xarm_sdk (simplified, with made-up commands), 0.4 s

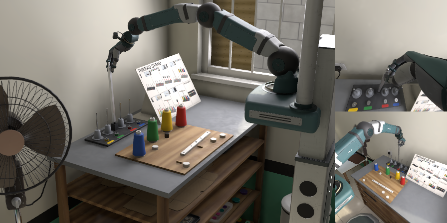R 838 -27 311, 9 34 -94, 85 -52 -11, 4, tips 15 38 125, 24 58 126, 6 56 124. Base. Camera -328 1674 846, 43 -84 -34, -89 -46 0
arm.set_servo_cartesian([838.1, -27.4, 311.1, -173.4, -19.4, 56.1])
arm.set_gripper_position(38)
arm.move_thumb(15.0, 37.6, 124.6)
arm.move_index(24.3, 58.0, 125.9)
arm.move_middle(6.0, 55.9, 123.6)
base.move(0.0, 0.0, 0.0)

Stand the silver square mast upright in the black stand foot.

arm.set_servo_cartesian([835.9, -24.7, 310.8, -173.4, -19.4, 56.6])
arm.set_gripper_position(0)
arm.move_thumb(17.9, 45.1, 122.5)
arm.move_index(22.0, 49.9, 123.5)
arm.move_middle(6.0, 55.7, 124.1)
base.move(0.1, 0.0, 0.0)
